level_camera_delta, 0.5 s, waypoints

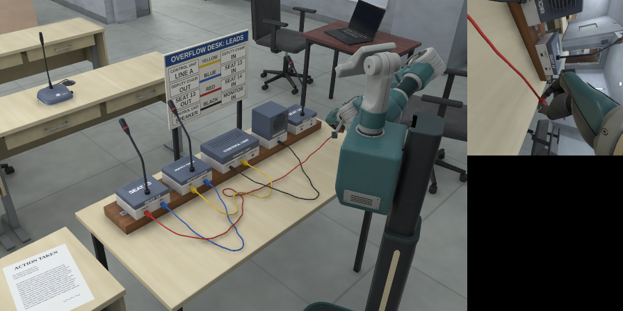R 457 1007 1751, 44 79 43, -70 0 71, 3, tips 15 34 124, 16 59 126, 7 45 62, -10 43 56, -22 42 51. Base. Camera 1128, 0 55 84, 100 0 0

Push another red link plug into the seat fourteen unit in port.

R487503542499456500497t504531487i506469484m500500500r500500500l500500500 B500500500
